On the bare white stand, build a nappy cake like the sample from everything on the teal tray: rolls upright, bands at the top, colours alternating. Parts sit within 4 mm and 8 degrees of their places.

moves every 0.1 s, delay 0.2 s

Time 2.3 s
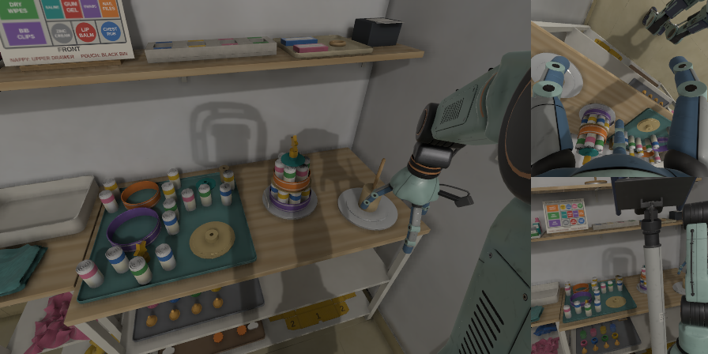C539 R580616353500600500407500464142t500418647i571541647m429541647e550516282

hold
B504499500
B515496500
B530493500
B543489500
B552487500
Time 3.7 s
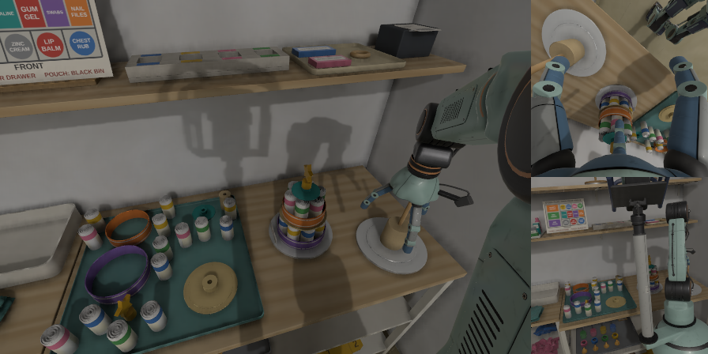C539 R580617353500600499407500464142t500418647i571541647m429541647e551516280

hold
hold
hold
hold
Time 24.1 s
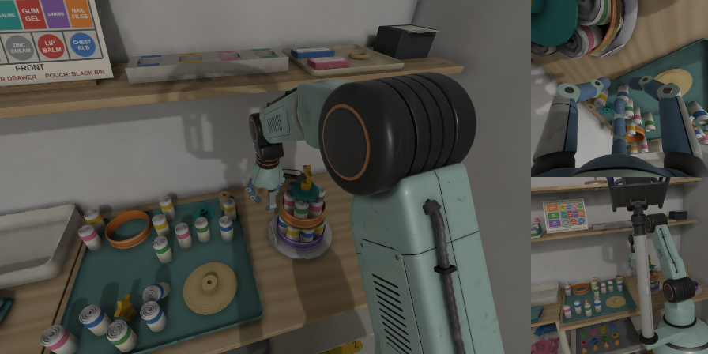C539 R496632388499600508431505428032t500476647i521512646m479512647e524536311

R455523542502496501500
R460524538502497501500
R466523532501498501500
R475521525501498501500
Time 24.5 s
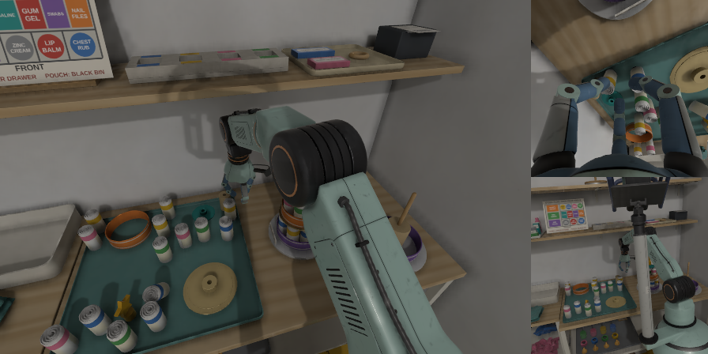C539 R476641406498600509436506423032t500476647i521512646m479512647e512559326

R483518518
R492513510
R497509504
R500504501
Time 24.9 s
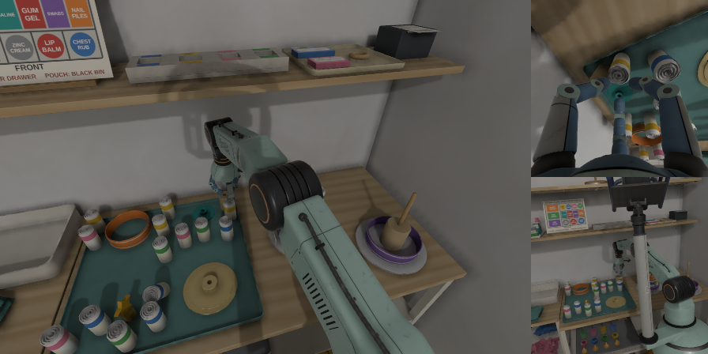C539 R466650415497600510438506422032t500476647i521512646m479512647e507579332

hold
hold
R500500501
hold
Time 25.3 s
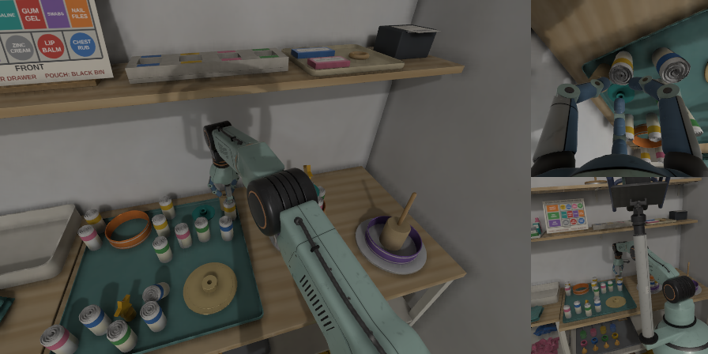C539 R466651416497599510438506422032t500476647i521512646m479512647e506579333

hold
hold
R501503500500499500500t500488500i510506501m490506500
R501507500t500487500i511507501m489506500
R501512500i509505500
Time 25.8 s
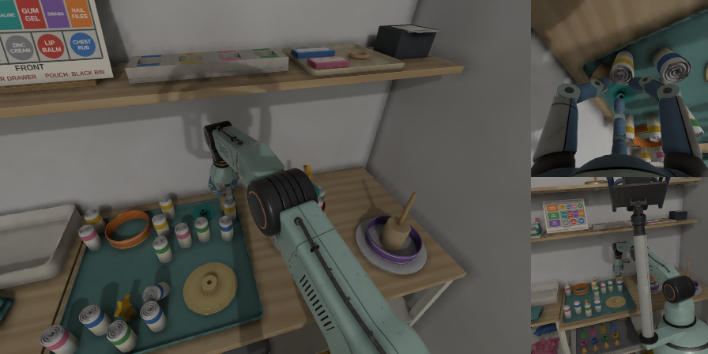C539 R466652416497599510438506422033t500475647i521512646m478512647e506579333

R501516500
R501518500
R501518501i501501500
R500514500
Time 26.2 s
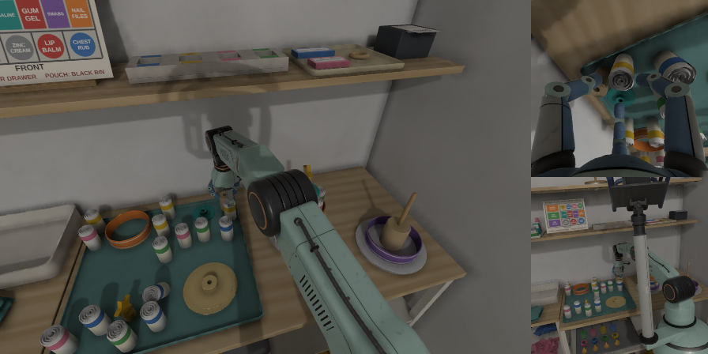C539 R466657416497599510438506422057t500463647i531518647m468518647e506581333

R500509500
hold
hold
hold
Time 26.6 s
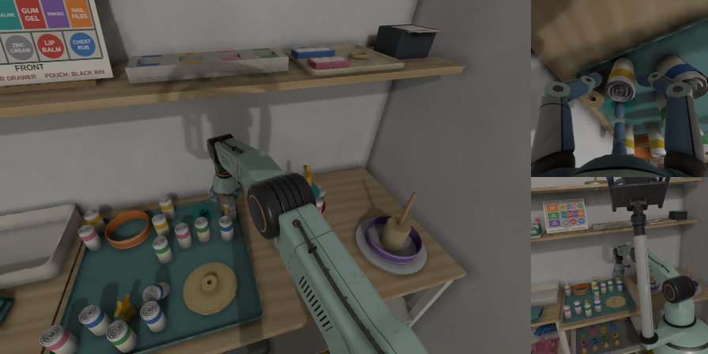C539 R466663416497599510438506422058t500463647i532519647m468518647e506583334

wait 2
Rt500505500i496497500m505497500
hold
Rt500505500i495497500m505497500
Rt500505500i495497500m505497500
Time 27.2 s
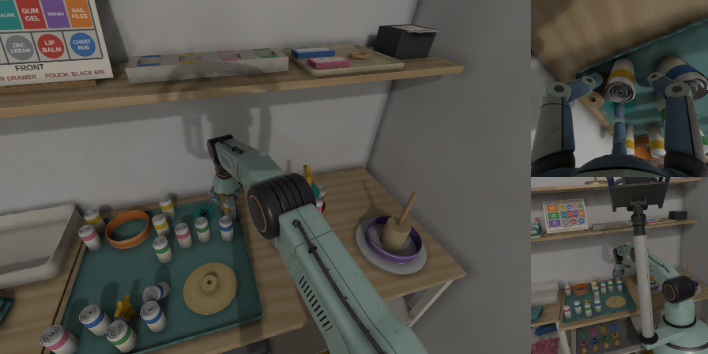C539 R466662416497599510438506422051t500467647i529517647m471516647e506583334

Rt500505500i495497500m505497500
Rt500505500i495497500m505497500
Rt500500499i500500499m505497500
Rt500503499i496497498m504498498
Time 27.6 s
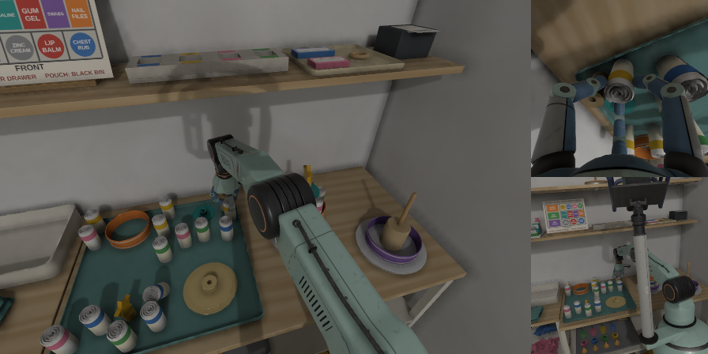C539 R466662416497599510438506422041t500471647i525515647m476514647e506583334

Rt500508497i491494496m508496496
Ri489494497m509495496
R500498500t500509497i488494496m510495496
R500494500t500510497i487493495m511494495
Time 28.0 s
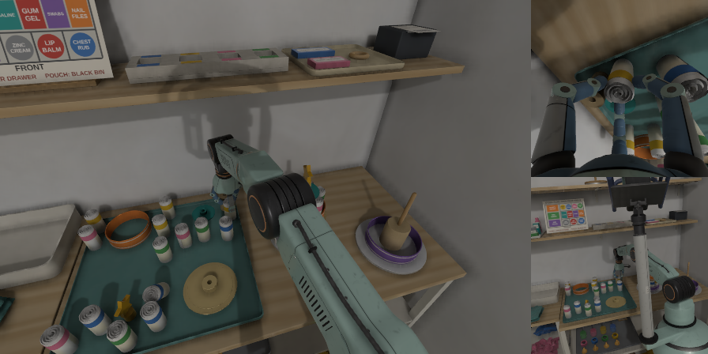C539 R466662416497599510438506422039t500472646i525514647m477513646e506583334

R502488501500501500500t500508497i489494495m510495496
R505483502500502500500t500507498i490494496m508495497
R512480505500505500500
R522479508500508500500m509495496
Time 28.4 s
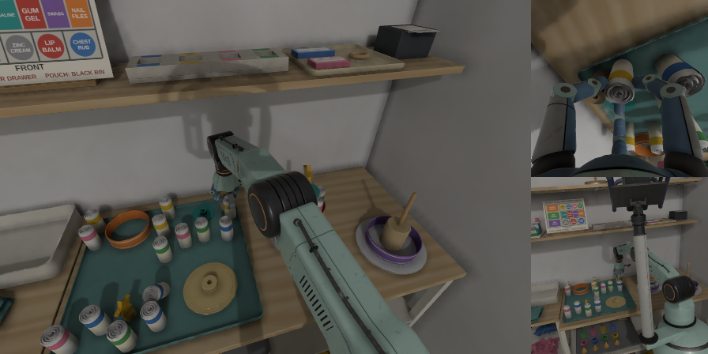C539 R467658417497599510437506422039t500472646i525514646m477513646e507581333

R533482513500512500500m509496497
R544487517499517500500
R552492520499521500500
R558495522500522500500
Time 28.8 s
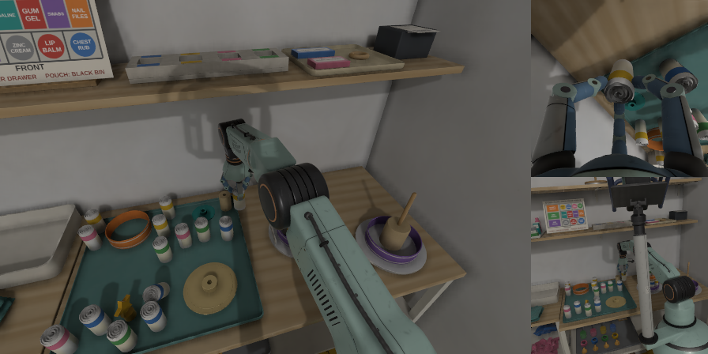C539 R481650422499599510424506435039t500472646i525514646m477513646e514577335

R559497522500522499500
R560498522500523499500
R559498520500524500500
R558498516501526500500
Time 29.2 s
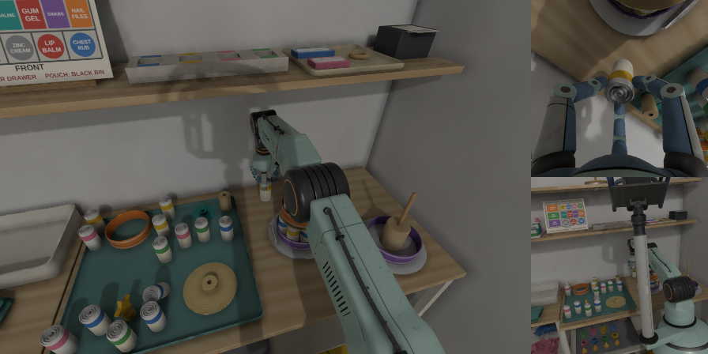C539 R507648431502600510407506464039t500472646i525514646m477513647e525583341

R557498510500528500500
R555497504500530500500
R554498498500533499500
R553496491500536499500
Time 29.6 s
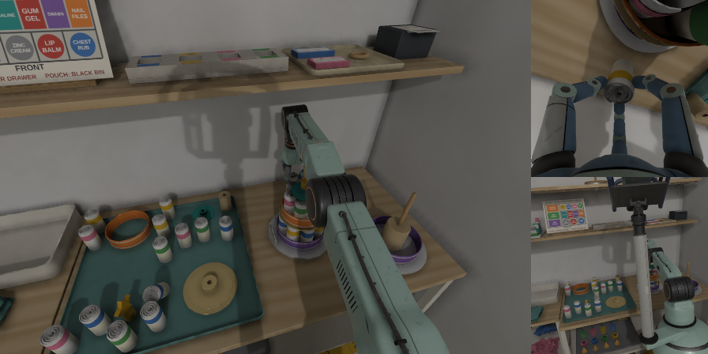C539 R532647436506600508400505506039t500472646i525514646m477513647e537590344

R552497486500537500500
R552497485500537500500t500509497i489493496m510494496
R552497485500538500500t500510497i487492495m512493495
R551497485500538500500i487491495
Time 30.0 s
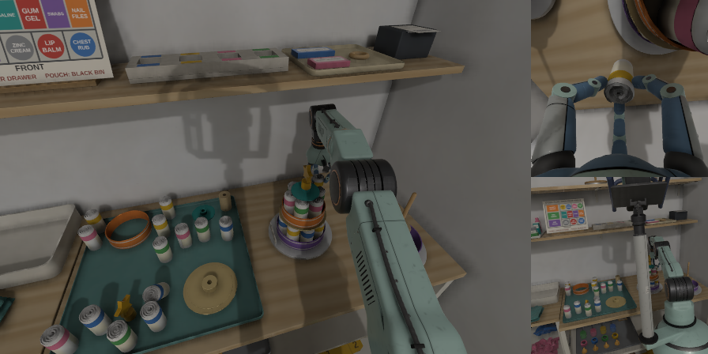C539 R555646430509600504418505557039t500472646i525514646m477513646e547576342

R551497484500538500500
R552498484500538499500
R551497485500537499500t500510496
R552497485500538500500t500509497i488493496m511494496
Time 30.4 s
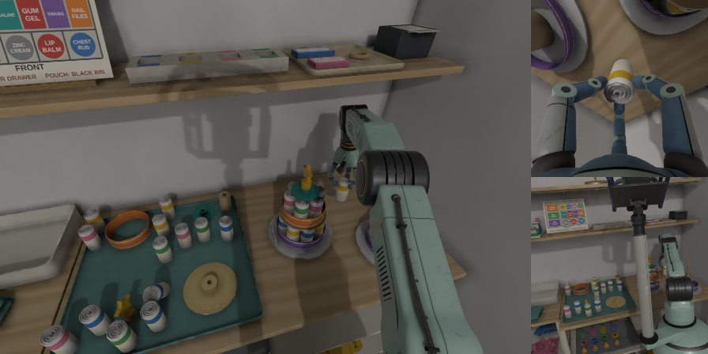C539 R577645423510599498463505593039t500472647i525514647m478513646e558572339

R550497485500538500500t500510496i487492494m512494495
R547496484500538500500
R540493484500538500500
R533490484500538500500i487492495m512493495
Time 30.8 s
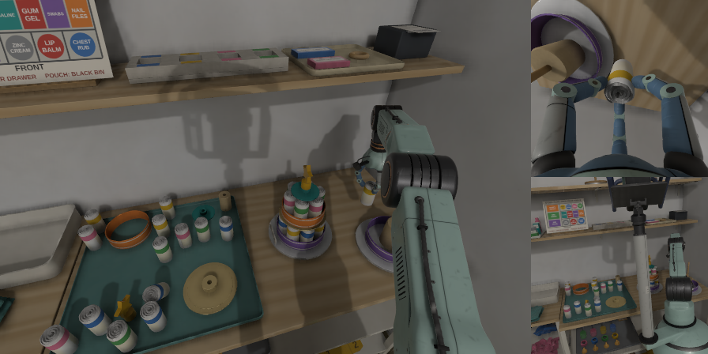C539 R599643416507599493519505598038t500472646i525514646m478513646e569573338

R526488483499538500500
R518485483500537500500
R512483483500537500500
R510481482500538500500
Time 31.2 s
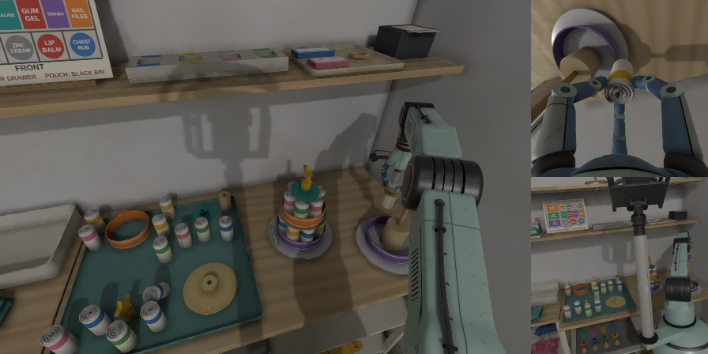C539 R611638409502599490569506572038t500472646i525514647m478513646e576571335

R509485483500536500500
R508489485500533500500
R506496488499528500500
R506505490499522500500
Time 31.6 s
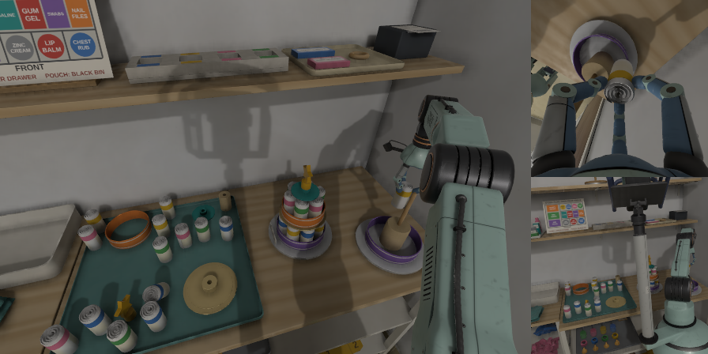C539 R614632402497599490596506526038t500472646i525514647m478513646e579563330

R504517493500515500500t500508497i488492495m510495496
R502526496500509500500t500507498i490494496m508496497
R500527499i489493496m509495497
R500526500t500509497i488493495m510494496
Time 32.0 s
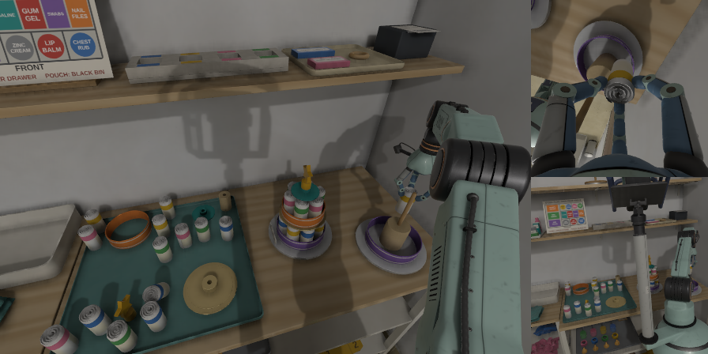C539 R616638398494599491600506501039t500472646i525514647m478513646e580561328

R500520500t500508498i489493496m509495497
R500513500i490494496m508496497
R500507500
R500503500
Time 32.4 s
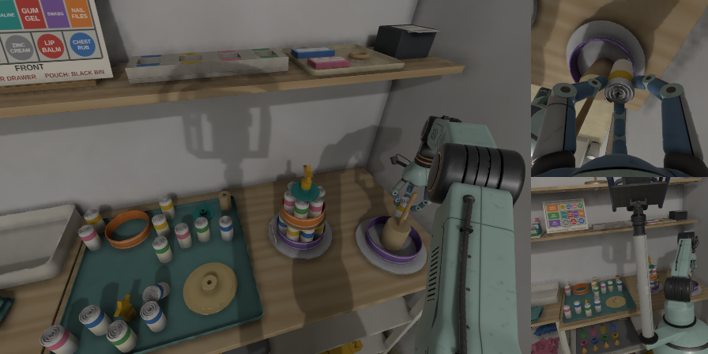C539 R616647398494599491600506501039t500472647i525514646m477513647e580564330

hold
hold
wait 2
R500501499501501500500
R499504498
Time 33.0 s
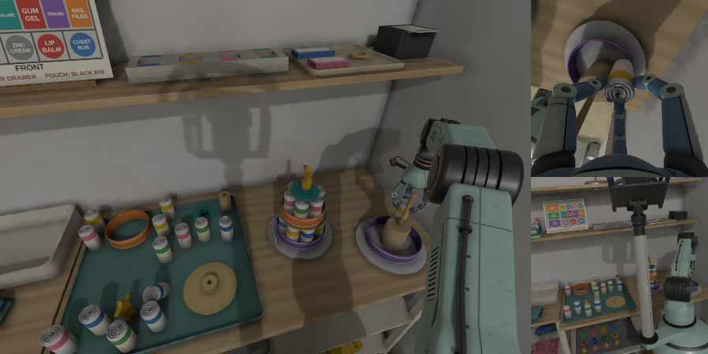C539 R616648398495599491600506501039t500472647i525514646m477513647e580564330

R499506497500500501500
R499508498
R500511499
R500514500
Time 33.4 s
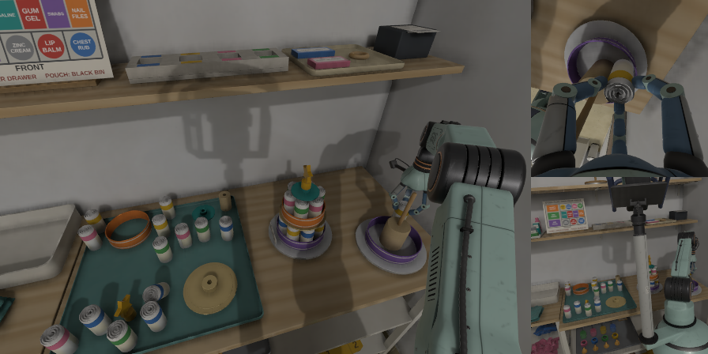C539 R616650397494599491600506500039t500472647i525514646m477513647e581563330

R500516500
R500517500
R500513500
R500509501
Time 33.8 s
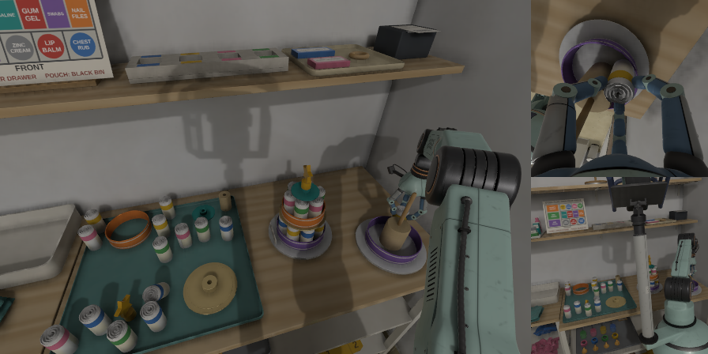C539 R616657397494599491600507500039t500472647i525514646m477513647e581566331

R500505500
hold
hold
hold
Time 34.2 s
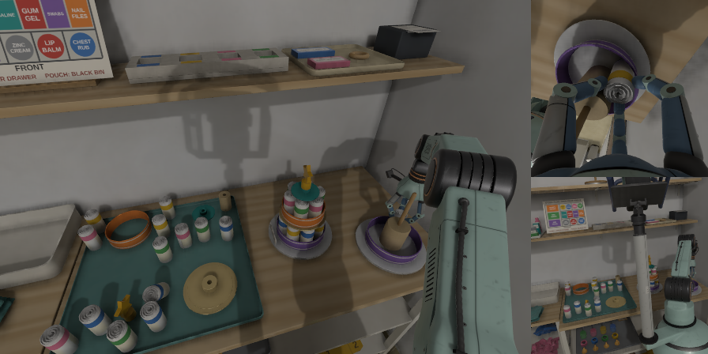C539 R616659397494599491600506500039t500472647i525514646m477513647e581567331

Rt500504499i495497499m504498499
Rt500501500i499500500m501500500
Rt500498500i502501500m498501500
Rt500496500i503502500m497502500
Rt500490499i509505499m490506499
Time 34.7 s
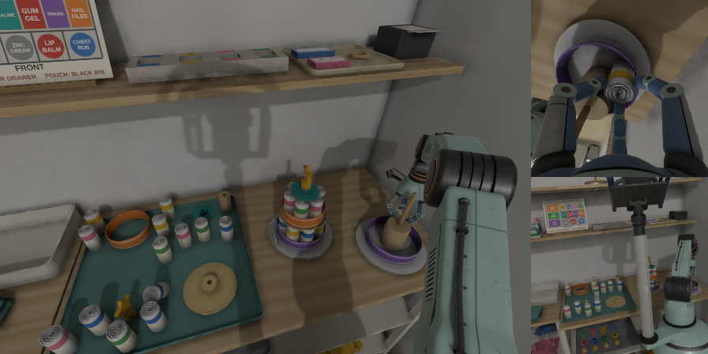C539 R616659397494599491600506500042t500471647i526515647m476514647e581567331

Rt500486500i513507500m486508500
Rt500489500i510505500
Ri505503500m494504500
hold
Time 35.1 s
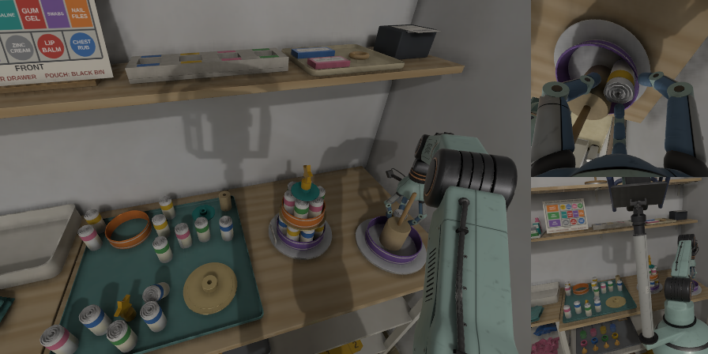C539 R616659397494599491600506500068t500458647i537521647m464520647e581567331

hold
R500497500
R500493500
R500484500
R500475500
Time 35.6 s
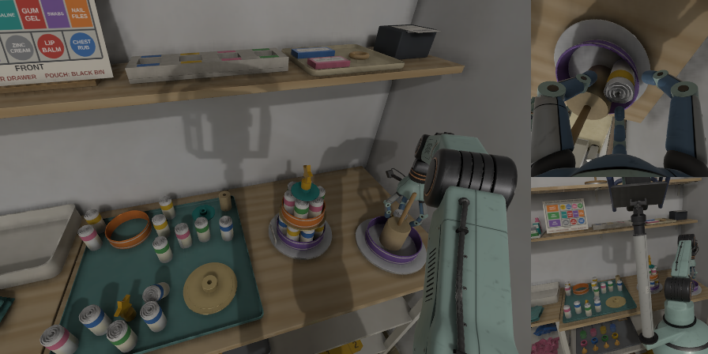C539 R616658397494599491600506500072t500456647i538522647m462522647e581567331

R500464500
R500455500
R500448500
R498447499500499500500
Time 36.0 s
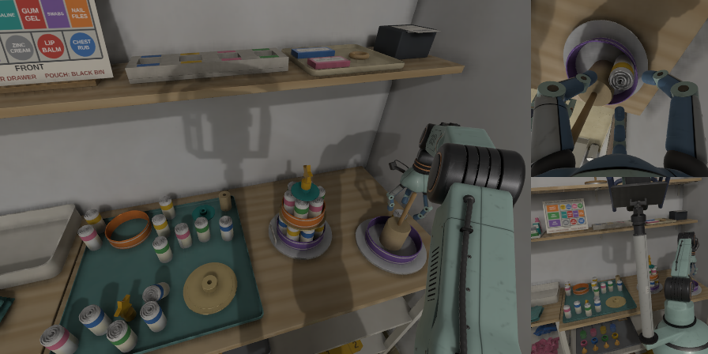C539 R616646397494599491600506500072t500456647i538522647m462522647e580561328

R491451498501497499500
R482456496501495498500
R470462493501492498500
R458469492502489497500
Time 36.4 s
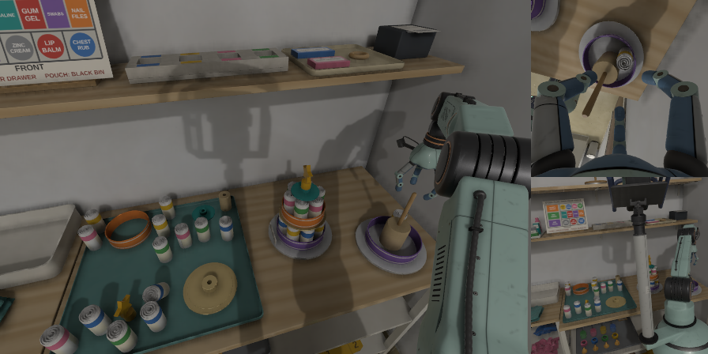C539 R613624397495600493600505503072t500456647i538522647m462522647e576552324

R449476490503486497500
R442480487504484496500
R438482486505483496500
R437483485505483497500
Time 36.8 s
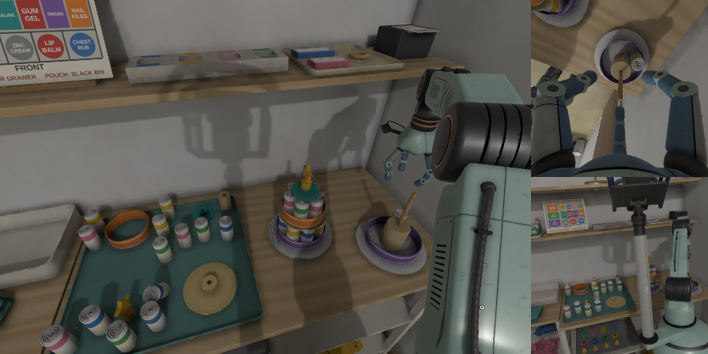C539 R594611393501600496598500521072t500456647i538522647m462522647e561535313

R437484486505483497500
R438484486505483497500
R438487487505483498500
R438491489505483499500
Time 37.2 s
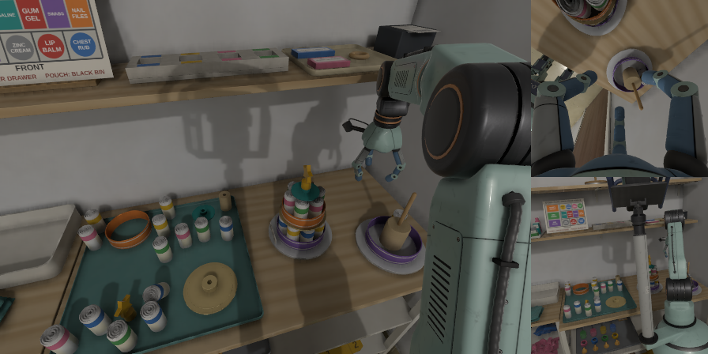C539 R567604387507600505589491545072t500456647i538522647m462522647e548524298

R437498492505483499500
R438505495506483499500
R439511497506483499500
R438516498506482500500
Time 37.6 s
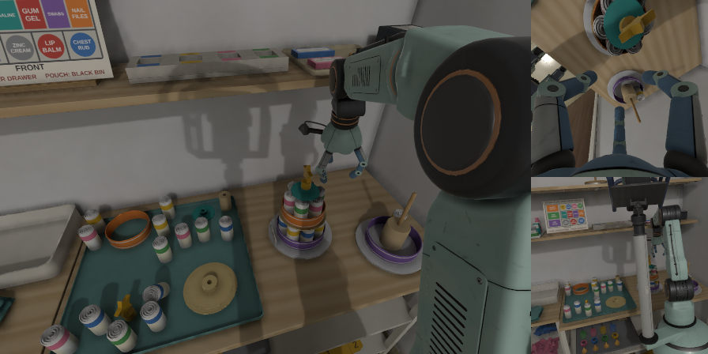C539 R540602383508598515574484566072t500456647i538522647m462522647e540519289

R437519500506482501500
R438520501506483501500
R438521501506483501500
R439521500506483502500
